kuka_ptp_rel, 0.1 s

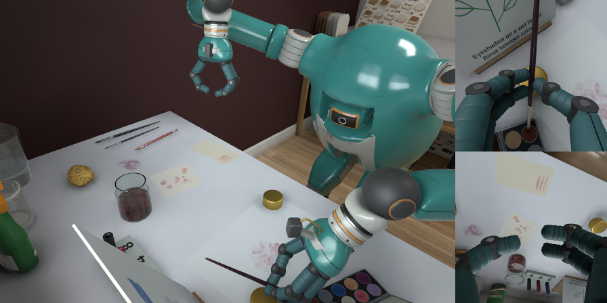R joints 126 85 -63 116 109 -98 -51, 464 -222 211, 12 5 -99, -42 91 0, 22, tips 0 -20 130, 12 19 130, -12 19 131. L joints 98 72 -59 89 -94 56 -87, 689 204 71, 47 -36 -81, -62 -78 -1, 2, tips 0 10 145, 12 -9 146, -12 -9 146. Torso joints 313. Base. Camera 966 380 536, -57 -62 -54, -74 67 1

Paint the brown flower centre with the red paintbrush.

R: PTP_REL {A1 0.01, A2 -0.07, A3 -0.02, A4 -0.05, A5 -0.02, A6 -0.02, A7 0.02}
R: GRIP(22.4)
L: PTP_REL {A1 -0.06, A2 -0.13, A3 0.14, A4 -1.09, A5 0.58, A6 0.01, A7 -1.20}
L: GRIP(0.0)
